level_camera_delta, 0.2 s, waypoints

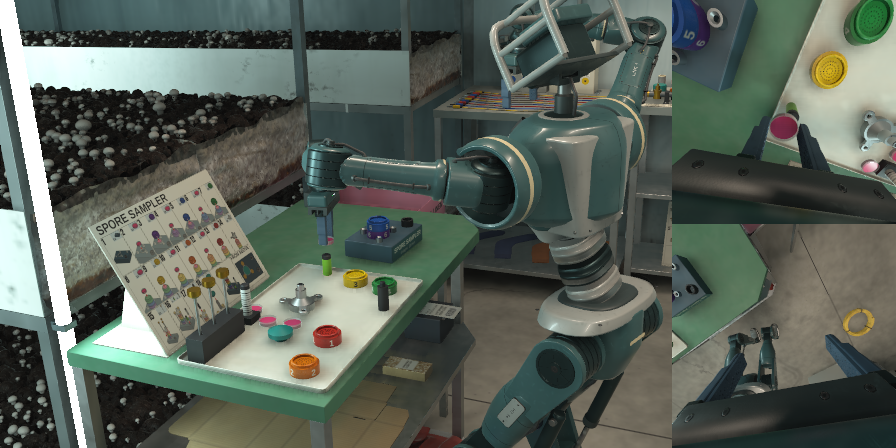R 454 446 2135, 0 100 0, 72 0 70, 110. L -63 696 1862, 0 100 1, -27 1 -96, 38. Base. Camera 1653, -2 34 94, 100 6 0

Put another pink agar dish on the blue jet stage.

R500500500 L540487537500499500498 B500500500
